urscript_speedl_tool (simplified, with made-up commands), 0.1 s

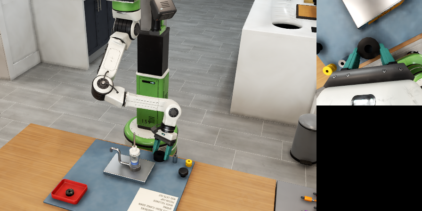R 36 1051 1327, -21 94 -27, -79 -1 62, 57. Base. Camera 1078, 1 51 86, 100 -2 0

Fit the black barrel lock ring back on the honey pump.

speedl(in_tool([0.022, 0.000, -0.057, 0.02, -0.01, -0.08]), a=5)
rq_move(126)
set_base([0.000, 0.000, 0.00])
